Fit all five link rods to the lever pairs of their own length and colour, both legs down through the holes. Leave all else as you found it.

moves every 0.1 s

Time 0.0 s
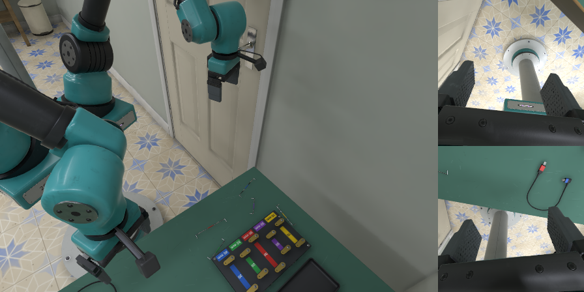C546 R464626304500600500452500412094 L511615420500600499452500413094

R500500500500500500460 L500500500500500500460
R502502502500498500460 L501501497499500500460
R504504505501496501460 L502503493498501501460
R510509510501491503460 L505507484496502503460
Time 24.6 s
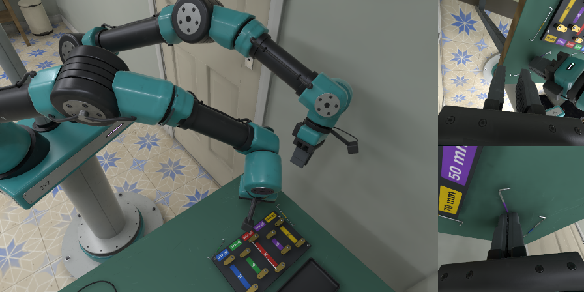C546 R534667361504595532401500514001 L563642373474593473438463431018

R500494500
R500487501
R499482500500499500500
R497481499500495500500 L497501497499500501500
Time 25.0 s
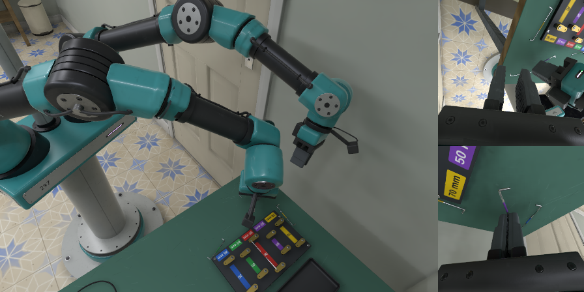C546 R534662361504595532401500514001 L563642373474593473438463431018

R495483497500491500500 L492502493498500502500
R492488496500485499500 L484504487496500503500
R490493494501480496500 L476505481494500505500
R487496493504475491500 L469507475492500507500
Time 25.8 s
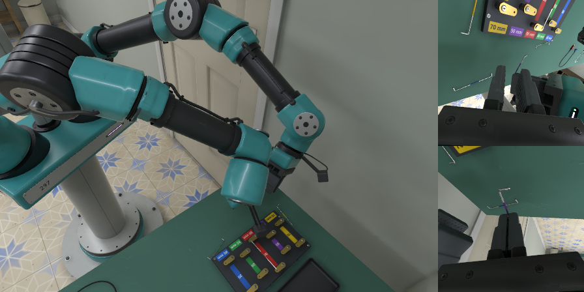C546 R524654356510585552418537456001 L538647353457578455448438441018

R488494495522489480500 L473506479493500507500
R490493495520494483500 L481504485495500505500
R492494496517498487500 L489502491497500503500
R494496497512500492500
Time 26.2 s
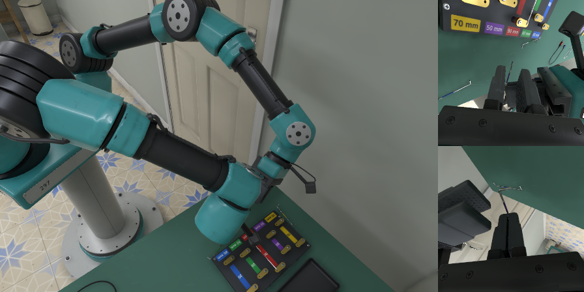C546 R520651354523563574433565465001 L531649347453572450452431446018

R497498498507501495500 L499500499
R498498500504501498500 L500500500
hold
hold
hold
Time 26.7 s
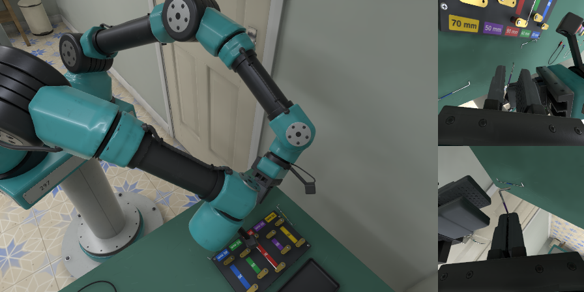C546 R519651354525559576435569469001 L531649347452572450452431446018

L499501499499500500490
L498502498499501499500
L497504496498503498500
L495505495497504498500
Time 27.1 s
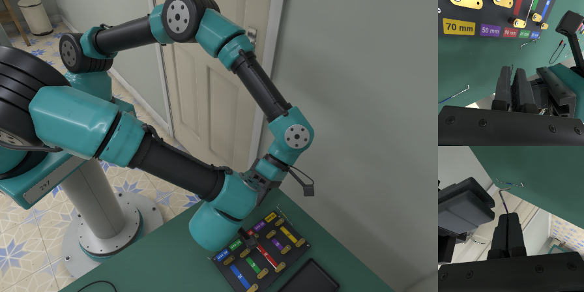C546 R519651354525559576434569469001 L530650346452572449449430449007

L495505495497503498500
L496505496498502499500
L497504497
L497503497499500500500
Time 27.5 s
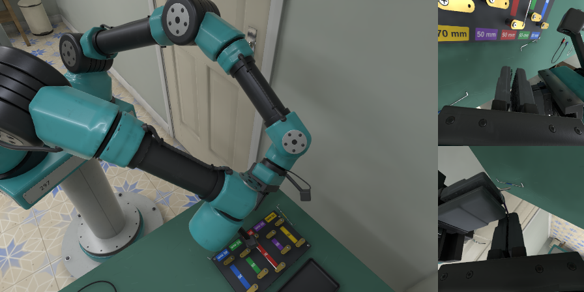C546 R519651354525559576434569469001 L528652344452571449447430452007

hold
L499501499
hold
L500500500500500500493
hold
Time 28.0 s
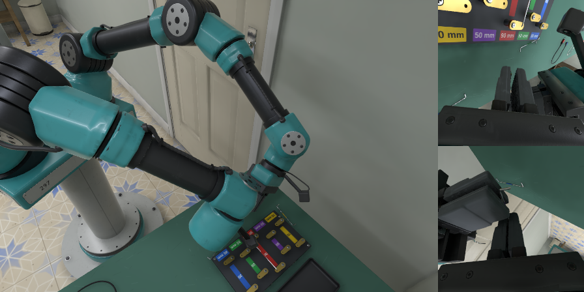C546 R519651354525559576434569469001 L527652344452571448447430452006

hold
hold
hold
hold
R500500500500500500512
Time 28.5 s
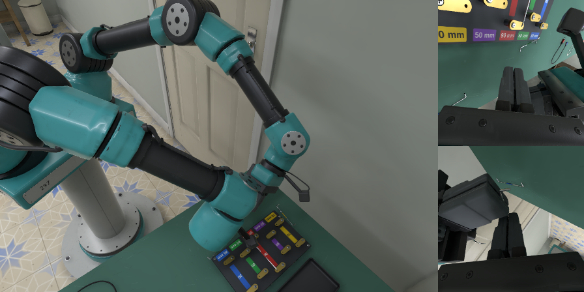C546 R519651354525559577434569469001 L527652344452571448447430452001

hold
hold
hold
R500499498
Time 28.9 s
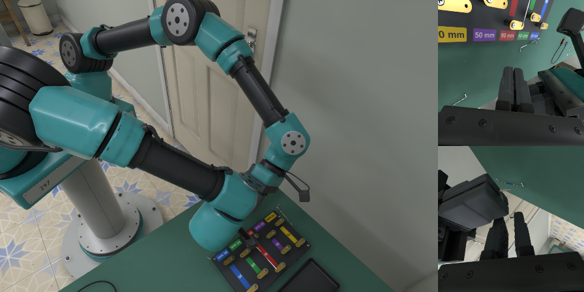C546 R519651354525559577434569469013 L527652344452571448447430452001

R499498496
R497495492
R495491488
R492490484497500502506 L501501498501500498500
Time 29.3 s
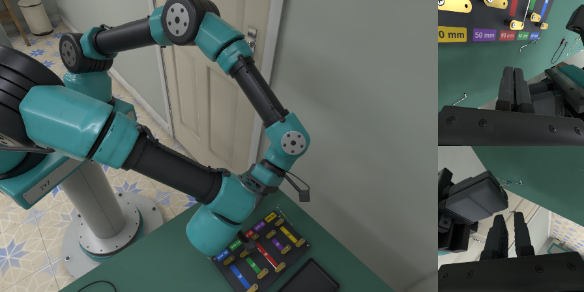C546 R518649351525559576435569469013 L527652344452571448447430452001

R488492480494499505500 L503501496502500496500
R483494477489501508500 L506501492504500493500
R477497473484505513500 L511501488507500489500
R472497469480511518500 L516502482509500483500
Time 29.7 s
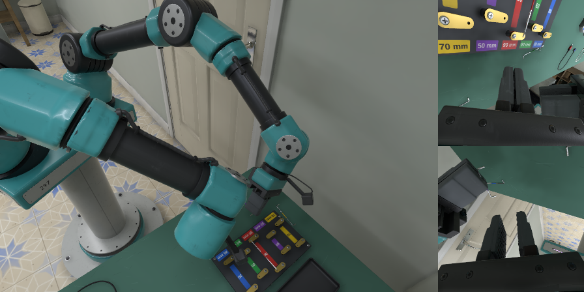C546 R510646340519573565426554461019 L530653340460579453440439448001

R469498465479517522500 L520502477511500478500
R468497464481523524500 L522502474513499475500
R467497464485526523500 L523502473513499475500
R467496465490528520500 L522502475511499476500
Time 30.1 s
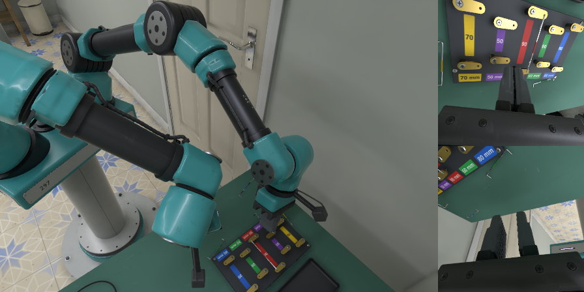C546 R498645327508591541405520475019 L538654331486593467426468441001

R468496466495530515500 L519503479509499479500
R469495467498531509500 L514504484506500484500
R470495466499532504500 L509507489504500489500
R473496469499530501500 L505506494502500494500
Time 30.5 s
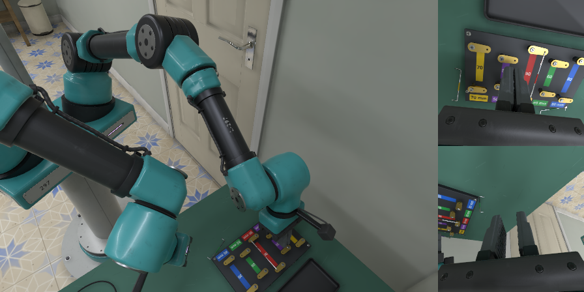C546 R482642310509594532404500526019 L546655322514597478422498438001

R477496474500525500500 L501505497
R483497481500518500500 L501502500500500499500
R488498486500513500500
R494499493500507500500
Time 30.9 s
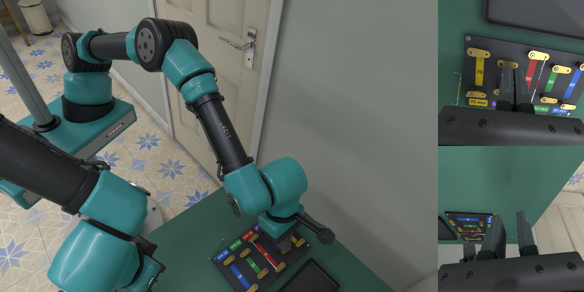C546 R474641301518594528416500554019 L546656321516596479421500438001

hold
hold
hold
L500500500499500499500
L500500500498500498500
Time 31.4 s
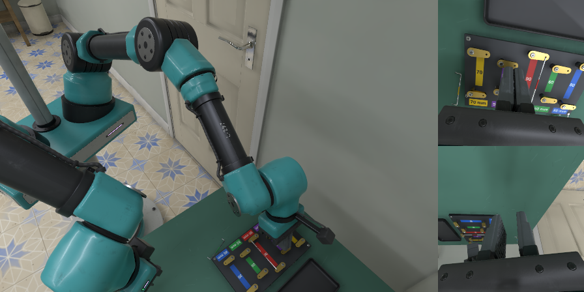C546 R473641300518594527417500556019 L546656321516596479421500438001

L500500501496499497500
L499500501494500495500
L499499502493500494500
L499499501493500495500
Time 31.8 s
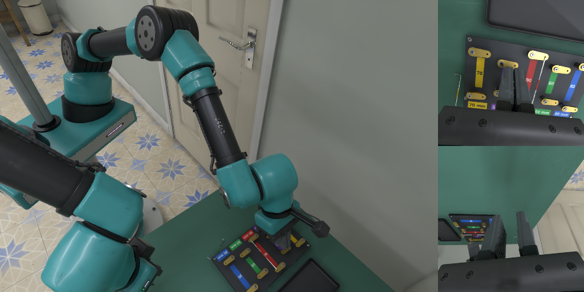C546 R473641300518594527417500556019 L546656322522593472422500438001

L499500501495500497500
L498500500497500498500
L499500500
hold
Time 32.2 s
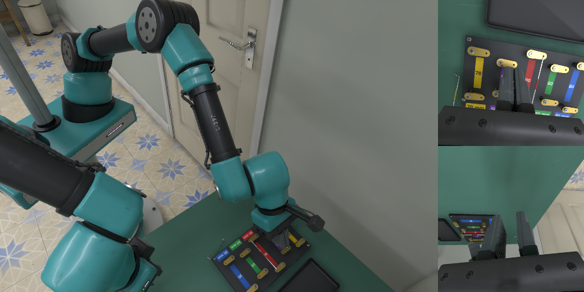C546 R473641300518594527417500556019 L546656322527590466422499438001

hold
hold
L500500499
L501500497
L501501496
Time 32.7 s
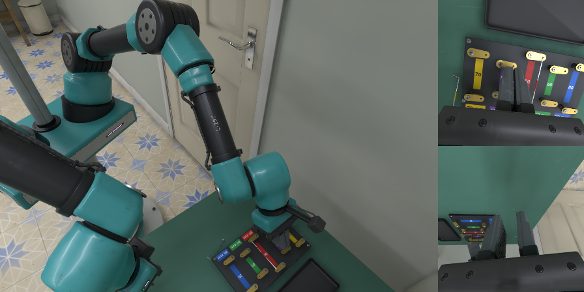C546 R473641300518594527417500556019 L546656321526590466422499438001

L500501496
L500502496
L500503497
L501504498
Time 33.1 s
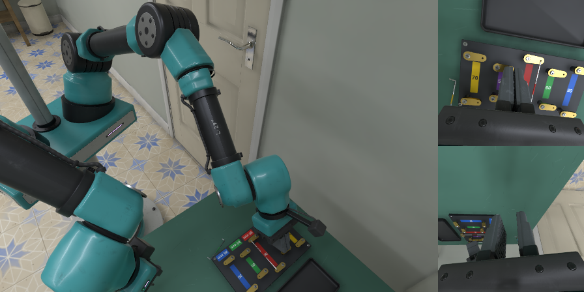C546 R473641300518594527417500556019 L546657320526590466422499438001

L501503499
L501503500
L501502499
hold
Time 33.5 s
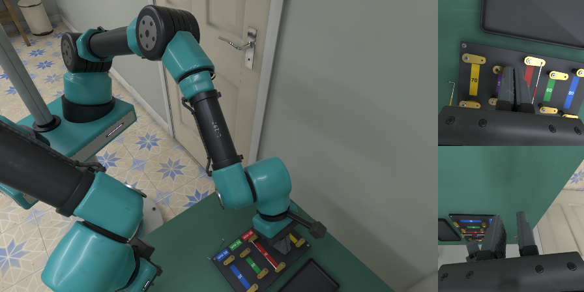C546 R473641300518594527417500556019 L546658319526590466422499438001

L501500501
L501500501
L500500501
L499500500
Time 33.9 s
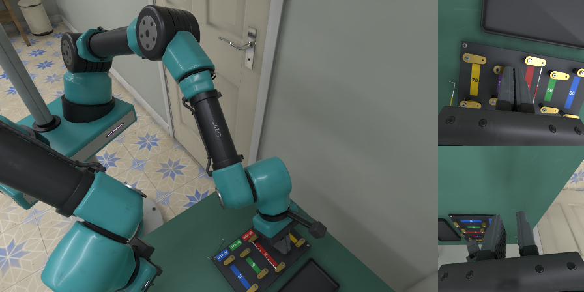C546 R473641300518594527417500556019 L547658320527590466422499438001

L498500498
L499500498
L501500499
L502501500
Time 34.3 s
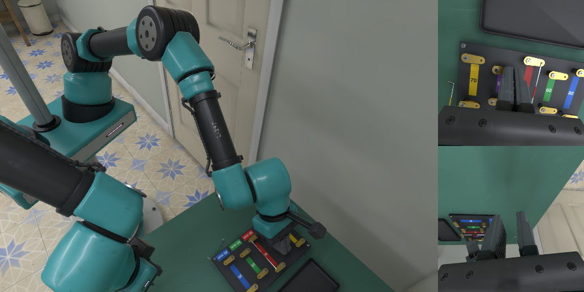C546 R473641300518594527417500556019 L546658319526590466422499438001

L501501501
L501501501499500500500
L500502500
L500502500
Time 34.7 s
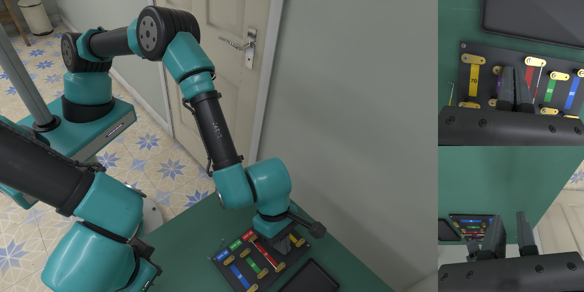C546 R473641300518594527417500556019 L546659320526590465422499438001

L500503500
L500504500
L500504500
hold
L500502500
hold
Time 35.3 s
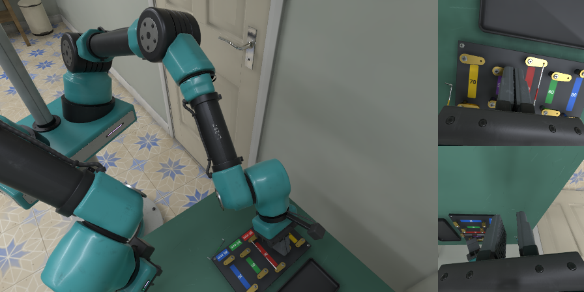C546 R473641300518594527417500556019 L546660320526590465422499438001

hold
L500500500
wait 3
L500500500500500500510
L500500500500500500508
hold
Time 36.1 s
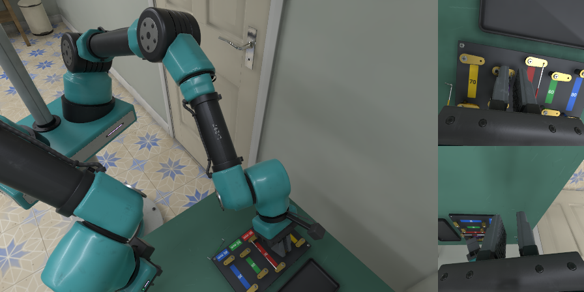C546 R473641300518594527417500556019 L546660320526590465422499438007

hold
R501500501500500500513
R504501503 L500498500
R510503507 L500495500
